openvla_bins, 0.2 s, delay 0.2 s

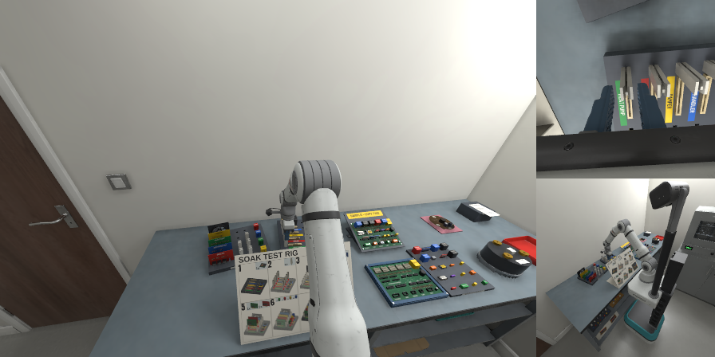R 90 280 885, 0 87 49, -6 -49 87, 26. Base. Camera 791, 0 -87 -49

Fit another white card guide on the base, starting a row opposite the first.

95 120 129 128 120 123 59 128 128 128
